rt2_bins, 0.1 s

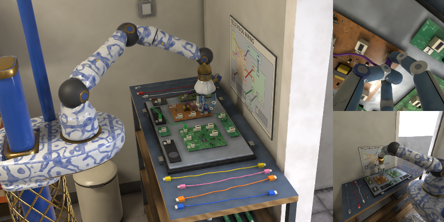R 601 148 59, 0 3 -100, 1 -100 -3, 11, tips 0 14 121, 14 3 151, -13 2 151. Base. Camera 118 -1570 1053, 15 86 -49, 98 -21 -6

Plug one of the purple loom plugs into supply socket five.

0 128 128 128 128 128 128 254 128 128 128 128 128 128 128 128 128 128 128 128
